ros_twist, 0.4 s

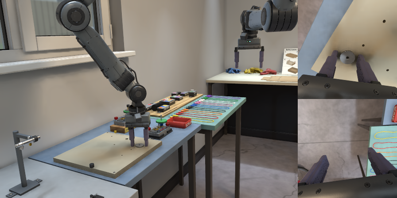R 508 -95 1099, 0 0 -100, 0 100 0, 94. L 103 288 832, 0 0 -100, -30 96 0, 46. Base. Camera -828 -188 1239, 89 40 -21, 40 -91 -6

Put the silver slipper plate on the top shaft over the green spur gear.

right_twist: {linear: {x: 0.000, y: 0.000, z: 0.000}, angular: {x: 0.00, y: 0.00, z: 0.00}}
right_gripper: {position: 0.094}
left_twist: {linear: {x: 0.000, y: 0.000, z: -0.004}, angular: {x: 0.00, y: 0.00, z: 0.00}}
left_gripper: {position: 0.006}
cmd_vel: {linear: {x: 0.000, y: 0.000}, angular: {z: 0.000}}
